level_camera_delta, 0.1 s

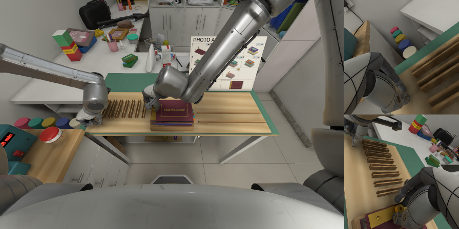R -88 423 336, 1 100 0, -68 1 74, 19, tips 16 32 134, 26 67 136, 7 68 135, -11 47 60. L -385 513 305, 0 100 0, 100 0 0, 0, tips 17 -41 133, 18 -61 134, 7 -47 79, -11 -44 69. Base. Head 0 55. Camera 537, 0 82 57, 100 0 0

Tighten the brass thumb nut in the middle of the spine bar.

R502501502500437501501t500501500i500501500m500500501r500497507 L500506499499500500503t500505501i499496501m500500500r500500500 B500500500 E500500
